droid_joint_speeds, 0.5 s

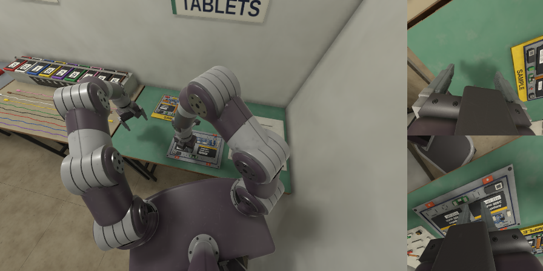R joints -33 21 27 107 0 24 -109, 351 -2 56, 0 0 -100, 61 79 0, 27. L joints 6 41 17 73 0 49 23, 546 243 87, 1 -1 -100, 50 -87 1, 94. Torso joints 682. Base. Camera 10 -13 723, 51 -11 -85, -21 -98 0

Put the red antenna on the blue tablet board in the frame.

[0.75, -0.31, 0.16, 0.42, 0.03, -0.28, 0.11, 0.71, 0.00, 0.00, 0.00, 0.00, 0.00, 0.00, 0.00, 0.00, 0.000, 0.000, 0.000, 0.000]
